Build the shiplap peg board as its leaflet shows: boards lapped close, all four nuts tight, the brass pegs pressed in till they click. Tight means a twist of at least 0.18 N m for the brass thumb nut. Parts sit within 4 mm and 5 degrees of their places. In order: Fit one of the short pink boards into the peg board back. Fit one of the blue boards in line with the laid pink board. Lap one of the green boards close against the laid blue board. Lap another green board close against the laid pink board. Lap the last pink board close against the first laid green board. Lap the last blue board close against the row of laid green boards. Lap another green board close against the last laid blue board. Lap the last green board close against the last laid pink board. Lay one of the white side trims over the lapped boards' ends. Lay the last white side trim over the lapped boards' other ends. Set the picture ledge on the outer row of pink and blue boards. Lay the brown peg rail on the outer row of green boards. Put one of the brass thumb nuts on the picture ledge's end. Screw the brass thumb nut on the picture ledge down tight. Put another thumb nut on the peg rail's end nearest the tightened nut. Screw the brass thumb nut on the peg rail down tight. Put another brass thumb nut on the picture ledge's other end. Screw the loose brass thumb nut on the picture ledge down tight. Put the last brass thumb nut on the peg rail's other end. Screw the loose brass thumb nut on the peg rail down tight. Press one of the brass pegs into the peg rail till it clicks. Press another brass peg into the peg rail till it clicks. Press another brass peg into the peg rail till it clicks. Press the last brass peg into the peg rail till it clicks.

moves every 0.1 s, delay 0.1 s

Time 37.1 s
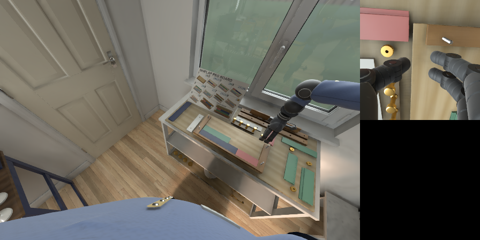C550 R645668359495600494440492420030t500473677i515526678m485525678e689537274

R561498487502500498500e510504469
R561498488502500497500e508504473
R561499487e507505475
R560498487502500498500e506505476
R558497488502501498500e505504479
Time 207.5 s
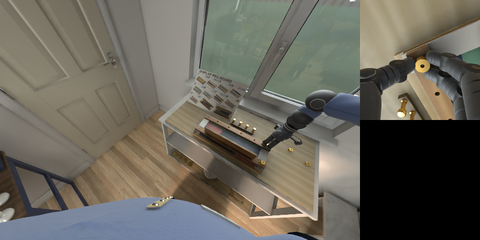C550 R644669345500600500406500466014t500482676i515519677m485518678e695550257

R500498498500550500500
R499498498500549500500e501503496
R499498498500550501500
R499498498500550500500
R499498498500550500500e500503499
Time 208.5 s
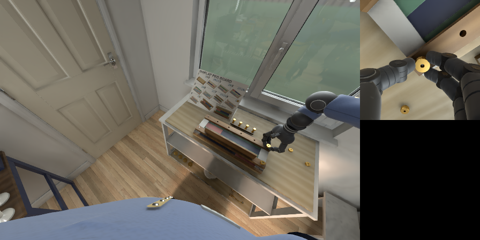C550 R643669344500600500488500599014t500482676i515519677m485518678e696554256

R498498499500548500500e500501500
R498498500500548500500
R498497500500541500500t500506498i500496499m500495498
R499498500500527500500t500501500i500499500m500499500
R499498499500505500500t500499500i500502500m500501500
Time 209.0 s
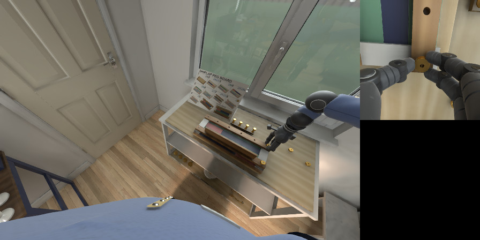C550 R643669344500600500563500577015t500481676i515518677m485518678e696554255

R500498498500478500500t500498500i500503500m500503500
R500498498500459500500t500497499i500504500m500504500e500498499
R500499499500453500500i500503500m500504500
R500499499500452500500i500502500
R501499499500452499500t500498500i500501500m500502500e500499500
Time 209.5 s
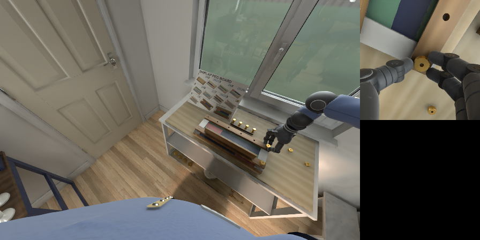C550 R643670344500600500516500599023t500477676i515523678m485522678e696555255

R501498500500452499500
R500498500500452500500m500501500e500496501
R500498500500452500500t500499500
R500497501501451500500i500501500
R500498501501450499500
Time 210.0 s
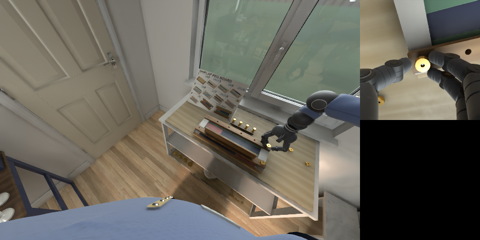C550 R644669344500600500434500575026t500475676i515523678m485524678e696552256

R500498501500450499500e500495501
R499498501500451499500
R499498502500451500500
R498498501500450500500
R498498501500450499500e499497503
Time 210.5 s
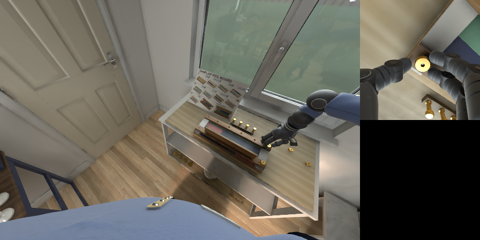C550 R644668345499600500400499494026t500475676i515524678m485524678e696551256

R498498500501450499500
R498498501500450500500
R498499500500451500500e500498502
R497498500500451500500
R497498499501450499500
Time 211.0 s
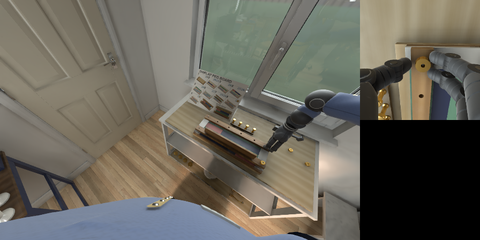C550 R644669346500600500443499418026t500475676i515524678m485524678e695550258

R497498499501450499500e500496500
R497498499500450500500
R497498500500451500500
R497499499500451500500
R498499498500451499500e500496501
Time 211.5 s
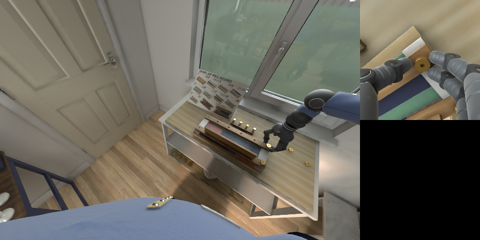C550 R643669346500600500530500405026t500475676i515524678m485524678e695548259

R498499498500450499500
R498498498501450500500
R498499497500450500500
R499498497500451500500t500504500i500496500m500495500e500496499
R498499498500451500500
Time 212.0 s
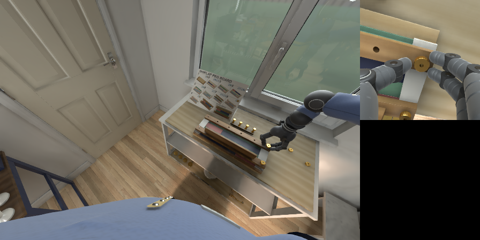C550 R642669345500600500594500465026t500475676i515524678m485524678e695547259

R499498498500453500500m500495500
R499498498500464500500t500504501i500496501m500495500
R499498499501479500500i500496500m500495500
R499499500501491500500t500499500i500499500m500499500
R499499500500497500500t500503498i500497498m500497498
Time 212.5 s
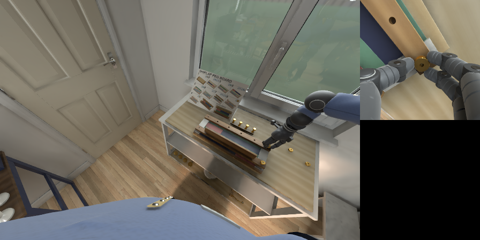C550 R643669344500600500596500527017t500480677i515520679m485517679e695545258

Rt500508496i500494497m500494497
Rt500512496i500491497m500492497
R498498499500501500500t500511496
R498497500500516500500e500499500
R498498501500536500500m500492497
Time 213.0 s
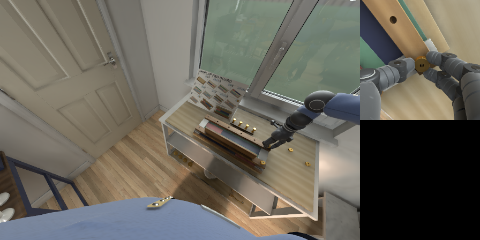C550 R642669344500600500597500525015t500481676i515519678m485517678e695545259

R498498501500547500500t500508497i500493498m500493498
R499497501500550500500t500510496i500492497m500492497
R499497501500550500500
R500498501500550500500
R500497502500550500500
